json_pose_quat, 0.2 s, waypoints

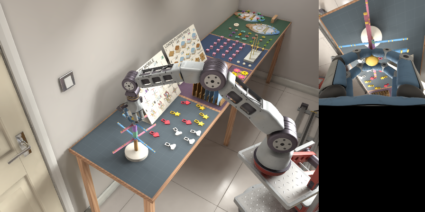R 791 -467 1032, 0 -1 -100, 22 -98 1, 0, tips 19 -7 129, 18 8 129, -18 6 129, -18 -6 130. Base. Camera 1164 559 2047, -34 -68 -64, -89 45 0
{"arm": {"position": [0.791, -0.467, 1.032], "rotation": [0.005, 0.994, 0.109, 0.002], "gripper": 0.000, "thumb": [0.019, -0.007, 0.129], "index": [0.018, 0.008, 0.129], "middle": [-0.018, 0.006, 0.129], "ring": [-0.018, -0.006, 0.130]}, "base": [0.000, 0.000, 0.000]}

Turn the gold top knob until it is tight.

{"arm": {"position": [0.792, -0.467, 1.024], "rotation": [0.001, 0.936, -0.353, 0.001], "thumb": [0.018, -0.002, 0.127], "index": [0.018, -0.001, 0.124], "middle": [-0.018, -0.004, 0.125], "ring": [-0.018, 0.004, 0.125]}}
